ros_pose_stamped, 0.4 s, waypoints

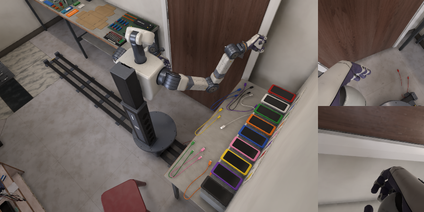R 524 -611 1215, 37 -88 -29, 86 21 47, 13, tips 17 27 107, 18 67 108, 6 43 74, -10 40 66, -21 39 60. L 364 64 785, -50 -44 -74, -86 21 46, 96, tips 15 12 123, 21 -106 124, 4 -106 125, -13 -107 122, -28 -104 102. Base. Camera -589 -728 2104, 39 39 -84, 59 -80 -10
right_pose: {position: {x: 0.5238, y: -0.6107, z: 1.2154}, orientation: {x: 0.600, y: 0.535, z: -0.193, w: 0.563}}
right_gripper: {position: 0.0130}
right_thumb: {thumb_x: 0.0174, thumb_y: 0.0270, thumb_z: 0.1067}
right_index: {index_x: 0.0176, index_y: 0.0667, index_z: 0.1075}
right_middle: {middle_x: 0.0065, middle_y: 0.0432, middle_z: 0.0739}
right_ring: {ring_x: -0.0098, ring_y: 0.0404, ring_z: 0.0661}
right_little: {little_x: -0.0215, little_y: 0.0393, little_z: 0.0596}
left_pose: {position: {x: 0.3645, y: 0.0637, z: 0.7845}, orientation: {x: 0.628, y: -0.690, z: -0.008, w: 0.358}}
left_gripper: {position: 0.0960}
left_thumb: {thumb_x: 0.0151, thumb_y: 0.0120, thumb_z: 0.1231}
left_index: {index_x: 0.0211, index_y: -0.1057, index_z: 0.1242}
left_middle: {middle_x: 0.0040, middle_y: -0.1062, middle_z: 0.1253}
left_ring: {ring_x: -0.0126, ring_y: -0.1069, ring_z: 0.1215}
left_little: {little_x: -0.0282, little_y: -0.1044, little_z: 0.1022}
base: {forward: 0.0000, left: 0.0000, turn_left: 0.000}

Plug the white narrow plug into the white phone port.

right_pose: {position: {x: 0.4231, y: -0.6815, z: 1.1832}, orientation: {x: 0.744, y: 0.410, z: -0.153, w: 0.504}}
right_gripper: {position: 0.0128}
right_thumb: {thumb_x: 0.0176, thumb_y: 0.0269, thumb_z: 0.1067}
right_index: {index_x: 0.0178, index_y: 0.0670, index_z: 0.1074}
right_middle: {middle_x: 0.0065, middle_y: 0.0432, middle_z: 0.0741}
right_little: {little_x: -0.0208, little_y: 0.0394, little_z: 0.0591}
left_pose: {position: {x: 0.3644, y: 0.0639, z: 0.7848}, orientation: {x: 0.628, y: -0.690, z: -0.008, w: 0.358}}
base: {forward: 0.0000, left: -0.0001, turn_left: 0.001}
